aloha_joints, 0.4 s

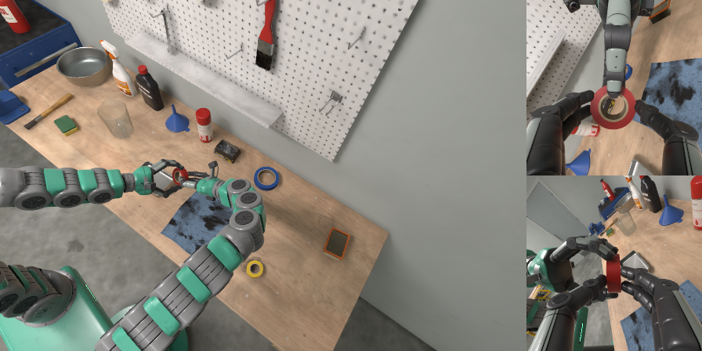R joints -16 14 10 15 50 31 24, 625 126 256, -24 88 -40, 82 -4 -57, 17, tips 0 -18 146, 12 16 147, -12 16 147. L joints 5 -3 11 36 -26 -5 34, 608 153 248, 86 -27 -43, -51 -47 -72, 54, tips 0 35 145, 12 -35 146, -12 -37 146. Camera 415 -352 1105, 41 31 -85, 70 -71 8
[0.083, -0.047, 0.191, 0.625, -0.449, -0.087, 0.601, 0.43, 0.000, 0.035, 0.145, 0.012, -0.035, 0.146, -0.012, -0.037, 0.146, -0.272, 0.241, 0.168, 0.258, 0.875, 0.545, 0.415, 0.13, 0.000, -0.018, 0.146, 0.012, 0.016, 0.147, -0.012, 0.016, 0.147]

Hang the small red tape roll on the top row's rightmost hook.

[0.082, -0.047, 0.191, 0.625, -0.448, -0.087, 0.602, 0.31, 0.000, 0.022, 0.142, 0.012, -0.024, 0.145, -0.012, -0.026, 0.144, -0.272, 0.241, 0.168, 0.258, 0.875, 0.545, 0.415, 0.00, 0.000, -0.005, 0.141, 0.012, 0.008, 0.143, -0.012, 0.006, 0.143]
